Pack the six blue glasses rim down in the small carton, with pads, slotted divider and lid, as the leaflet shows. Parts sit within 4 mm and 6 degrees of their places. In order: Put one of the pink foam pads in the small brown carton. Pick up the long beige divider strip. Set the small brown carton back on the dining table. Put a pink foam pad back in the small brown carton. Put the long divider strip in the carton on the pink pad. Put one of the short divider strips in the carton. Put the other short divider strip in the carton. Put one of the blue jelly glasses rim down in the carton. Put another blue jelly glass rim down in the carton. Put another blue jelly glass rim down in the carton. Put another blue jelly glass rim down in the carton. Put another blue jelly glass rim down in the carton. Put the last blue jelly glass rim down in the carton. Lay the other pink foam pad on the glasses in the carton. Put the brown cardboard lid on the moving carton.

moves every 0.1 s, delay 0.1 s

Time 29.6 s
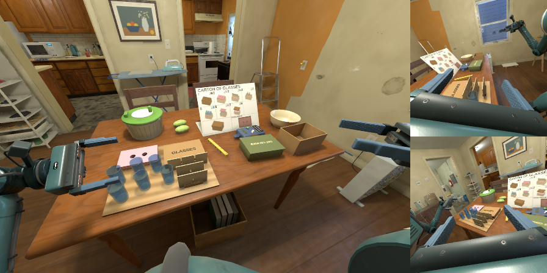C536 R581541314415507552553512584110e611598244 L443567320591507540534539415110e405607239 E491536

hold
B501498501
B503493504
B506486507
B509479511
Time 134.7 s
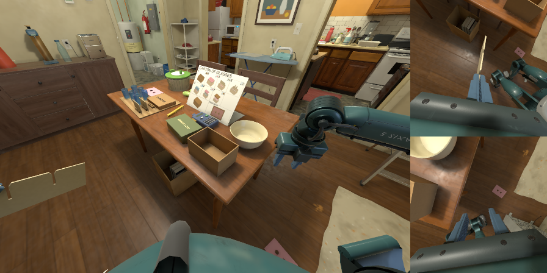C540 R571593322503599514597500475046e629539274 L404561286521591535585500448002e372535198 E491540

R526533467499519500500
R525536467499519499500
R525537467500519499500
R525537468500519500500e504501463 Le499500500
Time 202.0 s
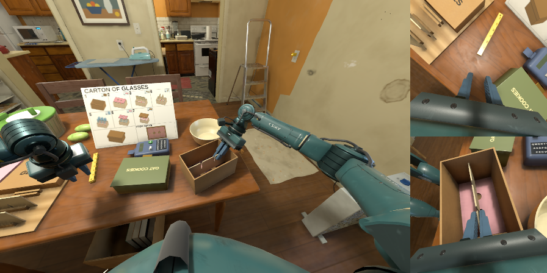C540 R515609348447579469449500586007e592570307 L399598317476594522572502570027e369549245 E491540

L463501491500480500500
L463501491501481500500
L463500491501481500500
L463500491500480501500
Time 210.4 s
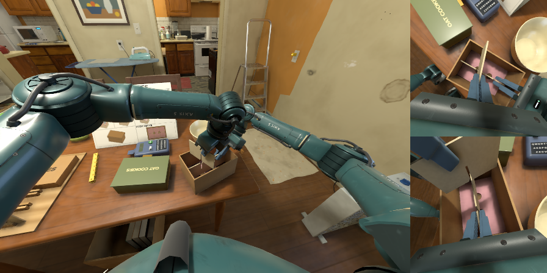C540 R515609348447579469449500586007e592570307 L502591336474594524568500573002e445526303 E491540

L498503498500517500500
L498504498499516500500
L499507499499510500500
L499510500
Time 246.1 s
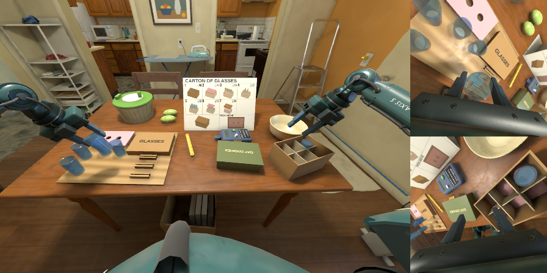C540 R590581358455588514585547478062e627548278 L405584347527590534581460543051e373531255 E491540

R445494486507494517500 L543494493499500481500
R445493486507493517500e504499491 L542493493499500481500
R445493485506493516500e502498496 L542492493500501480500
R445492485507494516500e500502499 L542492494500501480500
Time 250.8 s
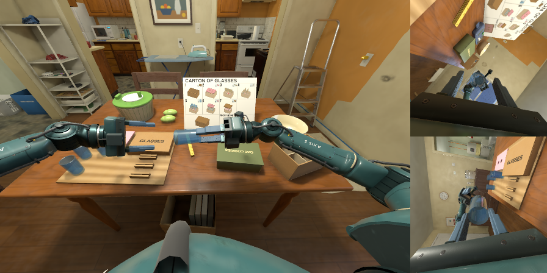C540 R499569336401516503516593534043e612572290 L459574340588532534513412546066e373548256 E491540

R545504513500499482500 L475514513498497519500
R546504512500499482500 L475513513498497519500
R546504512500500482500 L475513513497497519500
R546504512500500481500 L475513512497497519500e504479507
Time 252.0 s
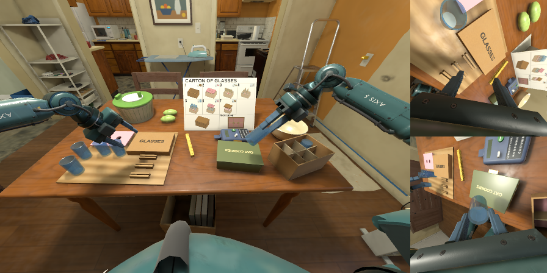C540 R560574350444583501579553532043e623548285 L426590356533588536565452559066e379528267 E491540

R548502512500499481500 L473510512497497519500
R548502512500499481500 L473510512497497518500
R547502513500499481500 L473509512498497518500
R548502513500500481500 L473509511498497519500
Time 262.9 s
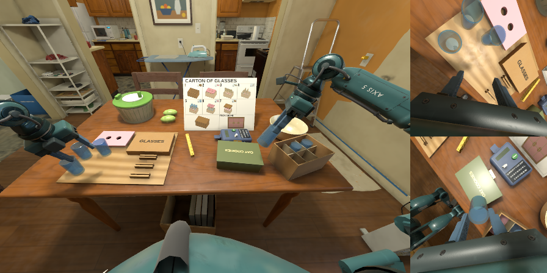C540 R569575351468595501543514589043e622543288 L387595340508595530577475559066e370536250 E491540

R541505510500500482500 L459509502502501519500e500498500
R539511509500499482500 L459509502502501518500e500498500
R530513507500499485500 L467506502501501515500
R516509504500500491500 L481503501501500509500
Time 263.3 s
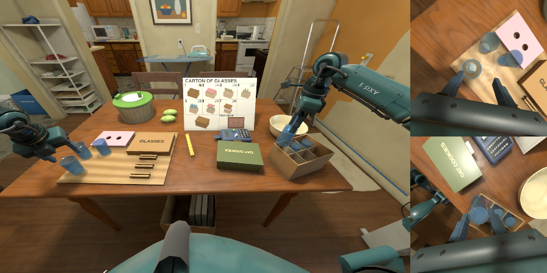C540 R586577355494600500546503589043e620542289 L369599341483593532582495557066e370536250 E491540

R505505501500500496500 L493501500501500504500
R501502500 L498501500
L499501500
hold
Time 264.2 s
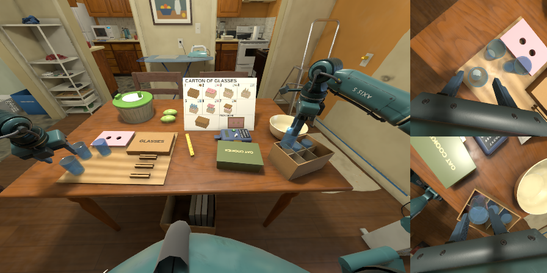C540 R589582356501600500546500589043e620542290 L365602341478592532582500557066e370536250 E491540

R501528500 L497520505
R502532499500500500500 L497518504
R502534499 L498517503
R501529499e502505496 L499510502
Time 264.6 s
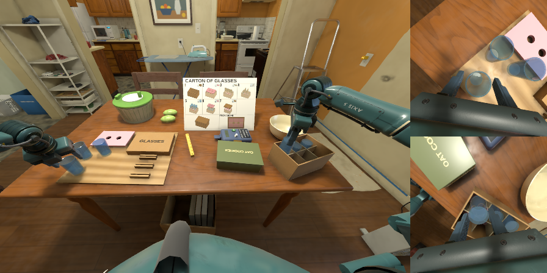C540 R590595355501600500545500589043e621546289 L364611343478592532582500557066e372539253 E491540

R500520499e501502498 L500504500
R499514500e500500500
R499512500e499503501
hold
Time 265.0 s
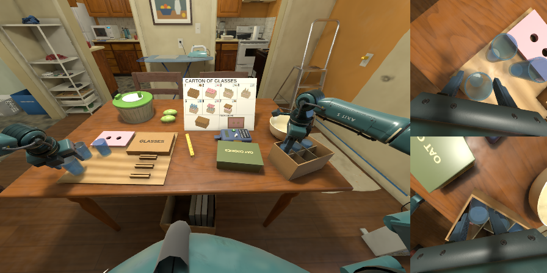C540 R590604355501600500545500589043e621547288 L364613343478592532583500556066e372540254 E491540

hold
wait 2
R500500500
R500500500500500500510 L500500500500500500476
R500500500500500500505
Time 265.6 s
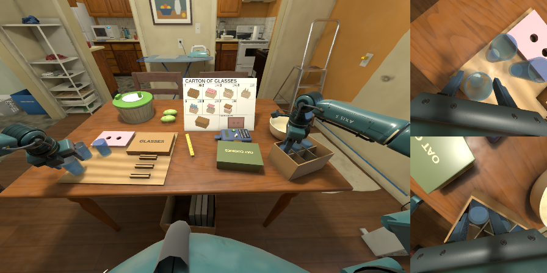C540 R589605355501600500545500589043e621548288 L364613343478592532582500557066e372540254 E491540

hold
hold
hold
hold
R501489500500500501500 L500487500
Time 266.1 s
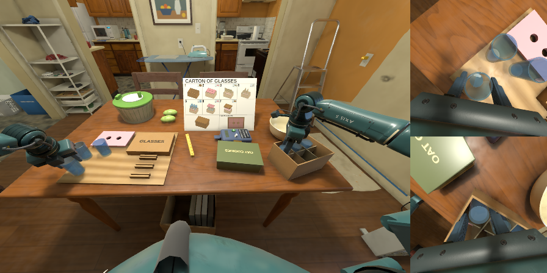C540 R589605355501600500545500589048e621548288 L364613343478592532582500557051e372540254 E491540

R502470500500500504500 L500465500
R503457500500500509500 L501449500500500497500
R504458499500500514500 L503447499500500491500
R495468496500500517500 L511457499499500486500
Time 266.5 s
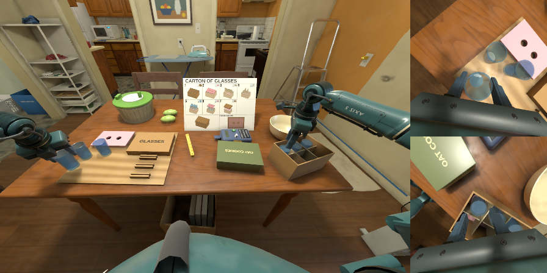C540 R590594356494600500545502589048e622546287 L364601344480592532582498557051e371537252 E491540

R479478493500500518500 L523469499499500483500
R464487491500500519500 L536480499500500481500e500495498
R456492489500500519500 L546489498500500480500e500496498
R453493488500500518514 L551494497500500480500
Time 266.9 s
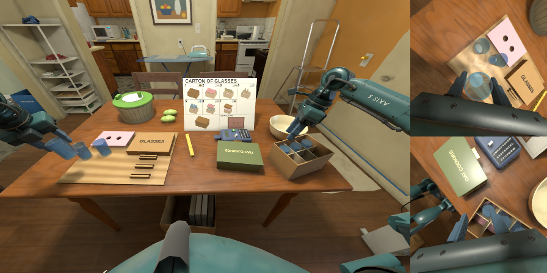C540 R582584353469595501543514589048e624545283 L373586343502595532580479557051e371534251 E491540

R452493488500500519500e503500495 L553495496500500481500
R452493488500500519500 L553494496500500481500
R452493488500501519500 L553494497499501480500
R452493488500500519500 L553494497499501480500
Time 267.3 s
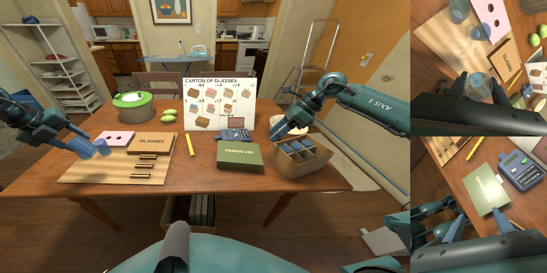C540 R562580348444583501538524589062e626545281 L395583342528590532570458557051e371534250 E491540

R453492488500500519500 L553494497500500480500
R453492488500500519500 L552493497500500480500
R453492488500500519500 L551492497500500480500
R453492488500500519500 L552492497500500480500
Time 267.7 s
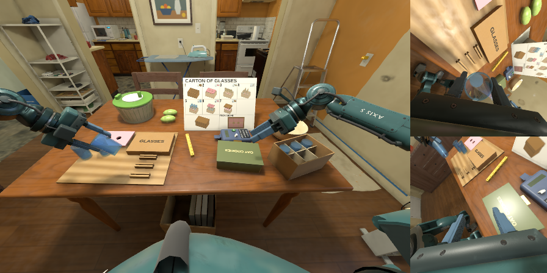C540 R542577343424565501530533589062e625548281 L418581340554579531556440557051e371537250 E491540

R454491488501500519500 L552492497500500480500
R454491488501500519500 L551492497500500481500e502507506
R455491488500501519500 L550492497500500481500e504507509
R455491488500501519500 L551491496500500480500
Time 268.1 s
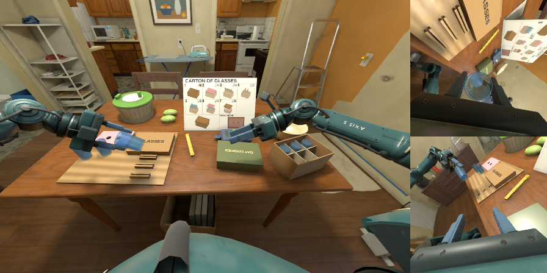C540 R522573338409542501519539590062e623553283 L440577339574560531536427558051e371540253 E491540

R455491488500500519500 L551491496500501480500
R455492491500500518500e481527514 L550491497500501480500
R456493495500500518500e475532515 L549491497500500480500
R464495497500500515500 L539492497500500484500
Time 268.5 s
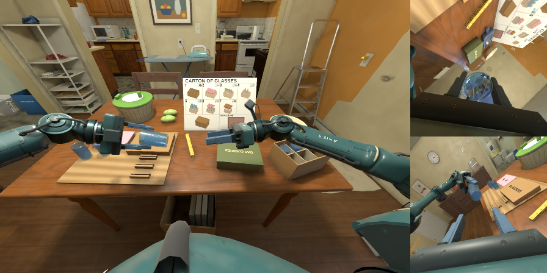C540 R502570334401516502508543590062e617564289 L461573337588537530514420558051e373546258 E491540

R479497499500501509500 L522495498500500491500
R492498500501501504500 L509498499500500496500
R498500500
L501500500
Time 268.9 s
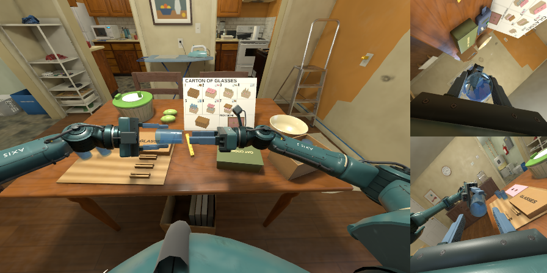C540 R492568333400501502502544590062e610573292 L473571336593523530501419558051e376551261 E491540

hold
hold
hold
R491500499
R483500499
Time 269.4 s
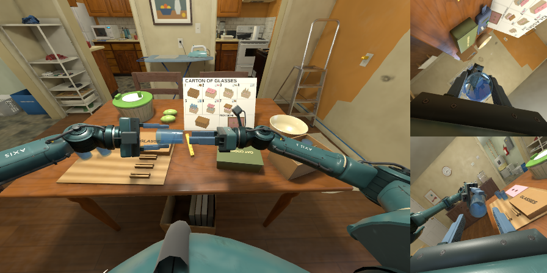C540 R492568333400500502502543590062e609573292 L473571336593523530501419558051e376552261 E491540

R481500500
R486500500
R492500500
hold
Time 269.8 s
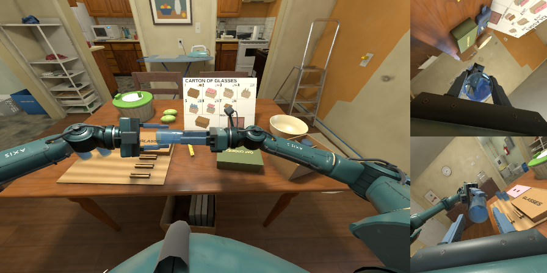C540 R485568333400500502502543590062e605574296 L473571336593523530501419558051e376551261 E491540

R500500500
R501500500500500500472
hold
hold
hold
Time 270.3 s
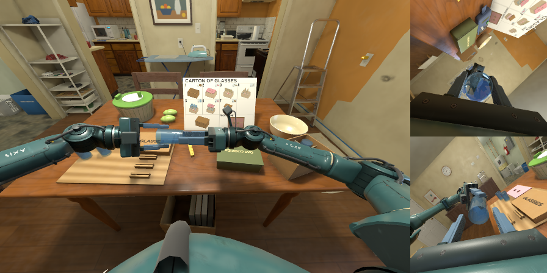C540 R484568333400500502502543590061e605574296 L473571336593523530501419558051e376552261 E491540

hold
hold
hold
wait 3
L500500500500500500515
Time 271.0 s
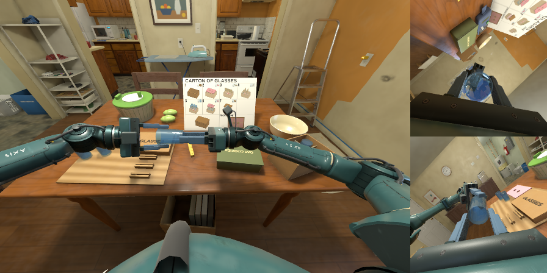C540 R484568333400500502502543590044e605574296 L473571336593523530501419558051e376552261 E491540

hold
hold
L500500500
R508500501500500499500 L490501501500500501500
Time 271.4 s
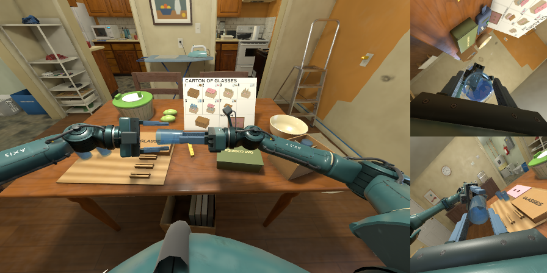C540 R484568333400501502502543590044e605574296 L473571336593523530501419558066e376551261 E491540

R523500501500500496500 L471503503500500503500
R538501503500500492500 L460506506501500508500
R547502506500500487500 L462510508502501513500
R552504508500500483500 L467512511502502517500
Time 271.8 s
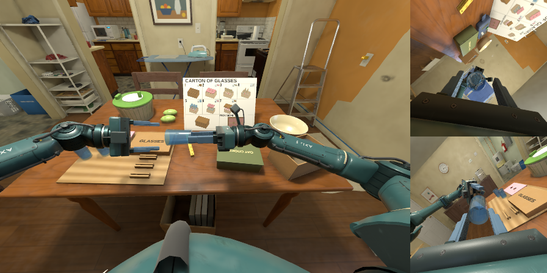C540 R493569334400507502505543590044e611569292 L463572338591528530505418558066e374550258 E491540

R553504508499499482500 L468513513501502519500
R554504507499499482500 L467513512501502519500
R554504508500500481500 L467514512502501519500
R554504508500500481500 L467513512502501519500
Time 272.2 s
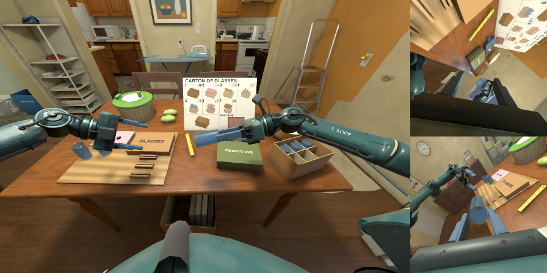C540 R516570337405532502515542590044e622555284 L448578343582550529528421555066e374545259 E491540

R555504508500500482500 L466513513502502518500
R556504509500500482500 L466513513502502518500
R555504508499500481500e503493494 L466512512502501519500e504488507
R555503508499499481500e504488494 L466511512502501519500e505487506
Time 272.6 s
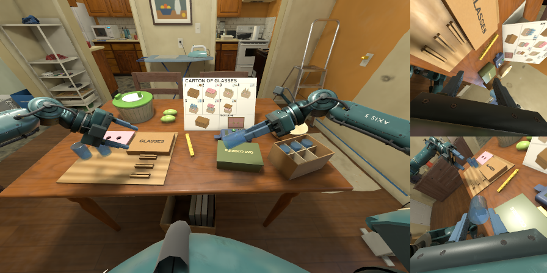C540 R539572340417556502527536589044e627548277 L434583348567569528550430552066e375541261 E491540

R556504508500500482500 L466511513502501519500
R557502509500500482500 L465512513502501519500
R557503508500500481500 L465512512502501518500
R556502508500499481500 L465511513502502518500
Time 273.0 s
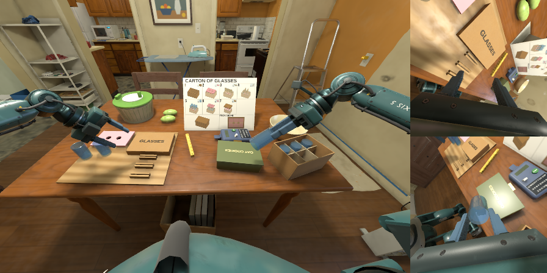C540 R563573343435576501535528589044e629544275 L419588354546584530568445549066e377537264 E491540

R556502508500499481500 L465511513502502519500
R556502509499500481500 L466510513502501519500
R557502509499500481500 L465510512502501518500
R557502508500499481500 L465510512502501518500
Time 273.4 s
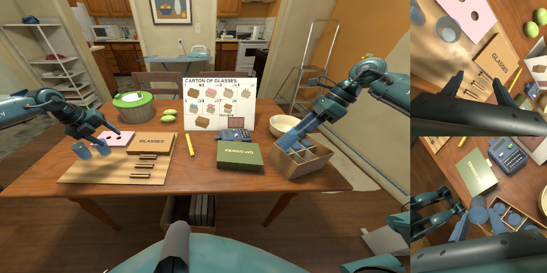C540 R587574346458591501542518589044e629542275 L404593359523592531582465545066e379535268 E491540

R557501508500499481500 L464510513502501519500
R556504508500500481500 L465509513502502519500
R554511508500500481500 L465508513502502518500
R542513506500499485500 L472507510502501515500
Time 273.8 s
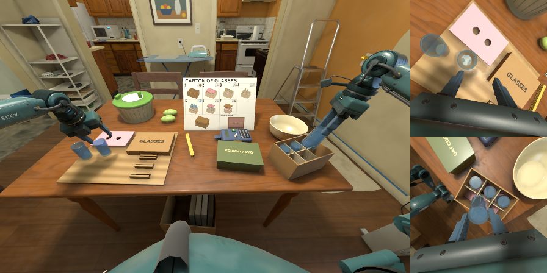C540 R612575349484599500545507589044e628542277 L389597364498594534590487542066e382534272 E491540

R524510504500499491500 L484504506501500509500
R509505502500500495500 L493502502500500504500
R503502501
hold
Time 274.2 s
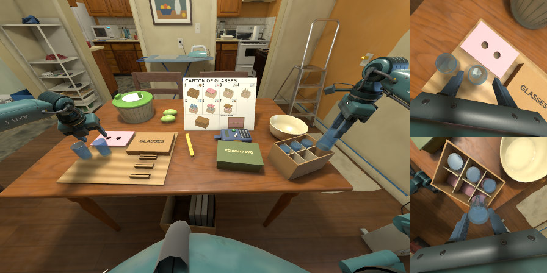C540 R624579350499600500545501589044e627542278 L381599367484592535591500541066e384535275 E491540

hold
L500500500
hold
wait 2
R500510501 L499511504
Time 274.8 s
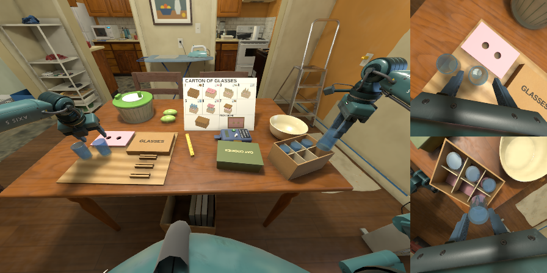C540 R624579350500600500545500589044e627542278 L381599367484592535591500541066e384535275 E491540

R500519502500500499500 L497521507e507507509
R500525501e502501498 L497523507
R499527500 L498519505
R499531500 L498518504501500500500
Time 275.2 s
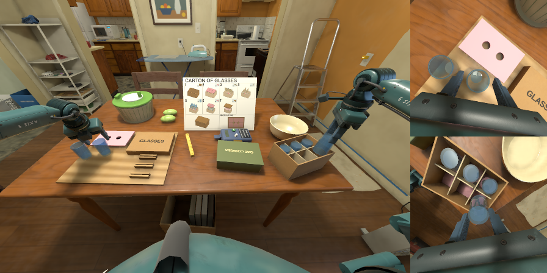C540 R624587351501600499545500589044e628543277 L380607370484592535591500541066e386537277 E491540

R498535501 L498517504
R498530501 L499510502
R499521500
R501514499 L500500500
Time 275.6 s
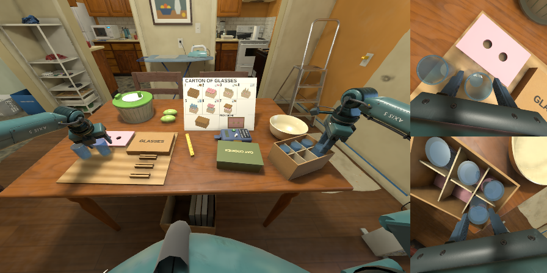C540 R623601351501600499545500589044e628545277 L380613371484592536591500541066e387541279 E491540

R502511499
R501507499
hold
hold
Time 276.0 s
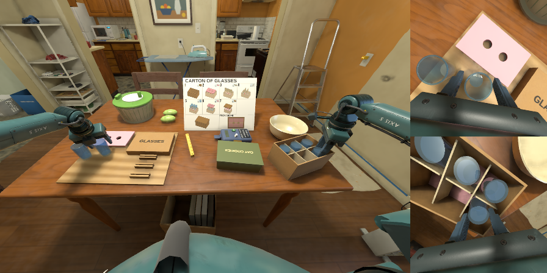C540 R624605351501600500545500589044e628546277 L379613371484592536591500541066e387541279 E491540

hold
R500499500500500500510 L500500500500500500476
R500499500500500500504
R500500500
hold
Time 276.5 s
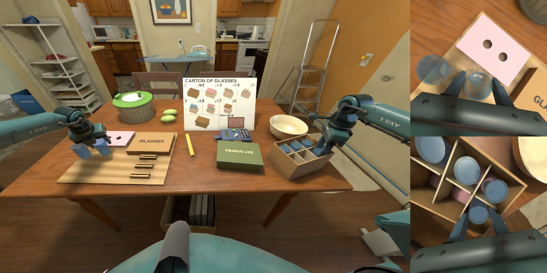C540 R624605351501600500545500589047e628546276 L379613371484592536591500541054e387541279 E491540

hold
hold
R502488500499501501500 L500487500
R504467500498502504500 L500465500
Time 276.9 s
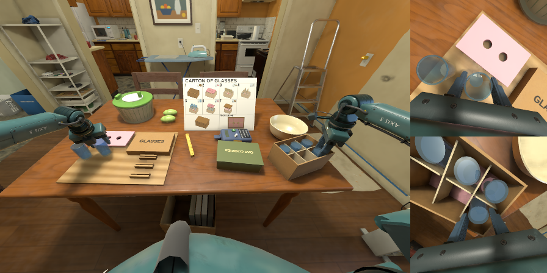C540 R624604351500600499546500589047e628546276 L379612371484592536591500541051e388541279 E491540

R503454499497503508500 L501449500500500497500
R500455497495505512500 L502449499500500491500
R486467495494506515500 L508458497500500486500
R465481493493507516500 L519469494500500482500
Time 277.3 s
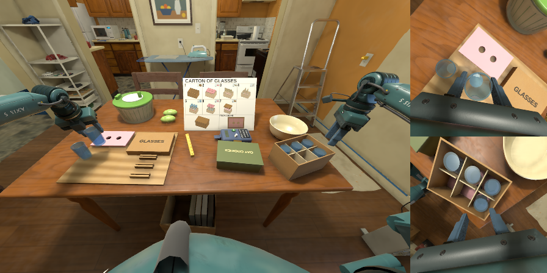C540 R624587350486599495550512586048e627544279 L380593371492593536591492541051e386534277 E491540

R450490491493507516514 L530479490499500481500
R444494491493507516500 L539488487499500481500
R443495490493507516500 L544493485500500481500
R443494490494507516500 L546495483500500480500
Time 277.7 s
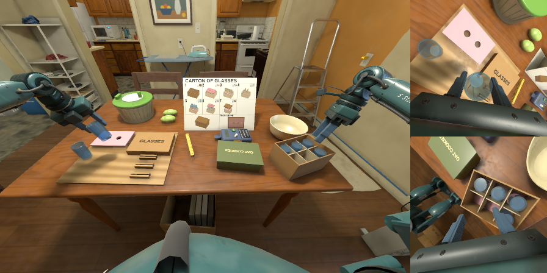C540 R603582347463592488553532579062e626544280 L394585366517592535585468541051e383533273 E491540

R443494490494507517500 L546494483500501480500
R443494491494507517500e501501499 L545494484499501480500
R442494492493507517500e500501500 L545494484499500480500
R442493491493507517500 L545494484500500480500
